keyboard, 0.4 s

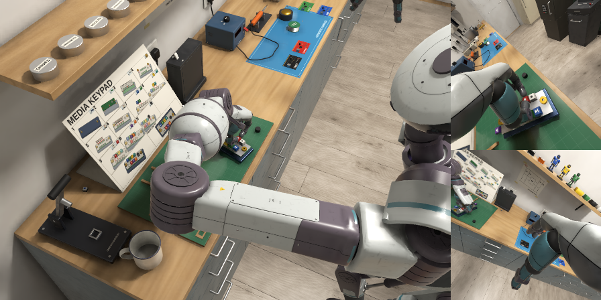R 486 692 1161, 0 100 0, -86 0 51, 119, tips 21 -14 152, 30 130 154, 6 130 155. L 51 1047 931, -6 100 -7, -59 -9 -80, 4, tips 24 -40 133, 27 -72 136, 9 -55 81. Camera 1097, 1 77 64, 100 -1 0

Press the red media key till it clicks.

L> z5 thumb 0 3 0 index -1 -5 0 middle 0 0 2
